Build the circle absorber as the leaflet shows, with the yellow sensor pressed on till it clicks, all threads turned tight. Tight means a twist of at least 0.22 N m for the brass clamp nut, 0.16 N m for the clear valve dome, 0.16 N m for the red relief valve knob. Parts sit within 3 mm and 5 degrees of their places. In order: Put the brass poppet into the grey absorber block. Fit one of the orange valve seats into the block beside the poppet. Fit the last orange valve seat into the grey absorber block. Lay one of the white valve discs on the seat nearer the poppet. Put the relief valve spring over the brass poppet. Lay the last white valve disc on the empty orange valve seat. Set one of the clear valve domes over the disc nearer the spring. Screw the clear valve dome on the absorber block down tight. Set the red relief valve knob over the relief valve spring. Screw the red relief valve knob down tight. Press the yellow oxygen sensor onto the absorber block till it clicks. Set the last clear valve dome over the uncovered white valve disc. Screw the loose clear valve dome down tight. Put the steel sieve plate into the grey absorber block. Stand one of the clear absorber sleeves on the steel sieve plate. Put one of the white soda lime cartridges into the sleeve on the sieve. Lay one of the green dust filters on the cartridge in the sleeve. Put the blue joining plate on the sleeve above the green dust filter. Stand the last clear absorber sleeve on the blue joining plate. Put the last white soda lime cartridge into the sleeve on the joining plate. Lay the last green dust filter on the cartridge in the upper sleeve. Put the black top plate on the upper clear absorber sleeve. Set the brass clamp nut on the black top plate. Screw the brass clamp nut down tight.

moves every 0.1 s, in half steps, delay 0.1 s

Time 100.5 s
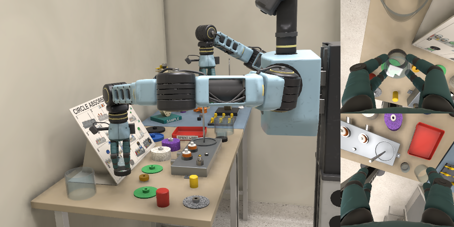C513 R536560623500600500496500600112t519434631i519566631m481566631r481434631e596539655 L459598521499600500488500599033t519524630i519475631m481475631r481524631e500534456

L613474593501468497500i501519494m501520493r501481494
L613476593501468497500i501519494m501519494r501481494e493476547
L615478592501468497500i501519494m501519494r501481494
L615478592501468497500
L615478592500468500500
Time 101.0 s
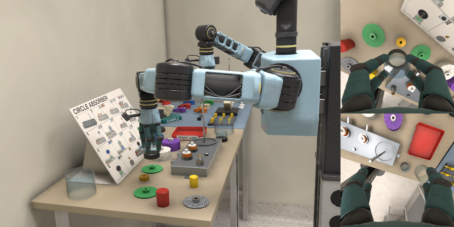C513 R536560623500600500496500600112t519434631i519566631m481566631r481434631e596539655 L482593540499600500465500594033t519524630i519475631m481475631r481524631e499529465

L613480593502468499500
L613484591502468499500
L604494582501472497500
L587508570501474497500
L561522547501482497500
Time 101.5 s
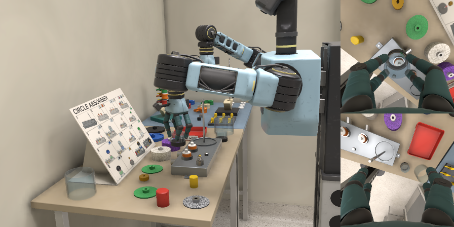C513 R536560623500600500496500600112t519434631i519566631m481566631r481434631e596539655 L504591558499600499446500584033t519524630i519475631m481475631r481524631e499526482

L536534525502488499500
L515528509t500491498i501516495m501516495r501484495
Lt500493498i501513496m501513496r501487496
Li501513496m501513496r501487496
Li501513496m501513496r501487496
